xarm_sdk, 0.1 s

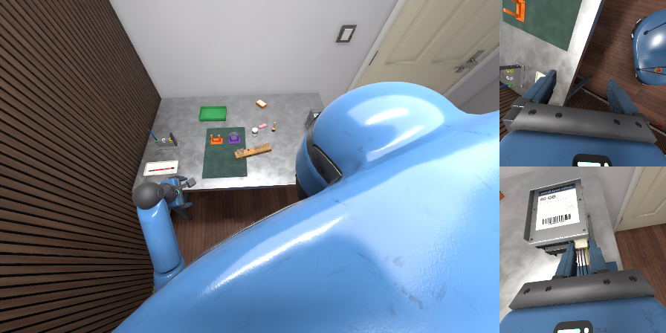R 286 -831 91, 62 -46 -64, -60 -80 0, 26. L 447 -6 181, 27 -32 -91, -83 39 -38, 94. Base. Camera 81 -43 822, 39 -33 -86, -64 -77 0
right.set_servo_cartesian([286.0, -830.9, 90.6, -179.8, -50.4, -36.7])
right.set_gripper_position(233)
left.set_servo_cartesian([446.6, -6.1, 180.8, -157.1, -9.1, -119.2])
left.set_gripper_position(850)
base.move(0.0, 0.0, 0.0)

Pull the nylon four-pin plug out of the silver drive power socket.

right.set_servo_cartesian([286.1, -830.8, 90.5, -179.8, -50.4, -36.8])
right.set_gripper_position(82)
left.set_servo_cartesian([446.6, -6.1, 180.7, -157.1, -9.1, -119.2])
base.move(0.0, 0.1, 0.0)
